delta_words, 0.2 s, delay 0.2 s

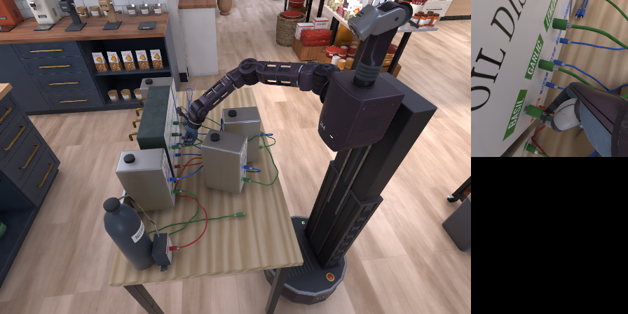R -254 796 850, -46 54 -70, -7 77 64, 0, tips 13 32 105, 14 45 106, 6 37 54, -8 33 49, -18 33 44. Base. Camera 1830, 0 71 70, 100 0 0

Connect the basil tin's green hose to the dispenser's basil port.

R left 9 up 4 near 4 tipaway 0t504531484i507467480m500500499r500501499l500501499 B500500500
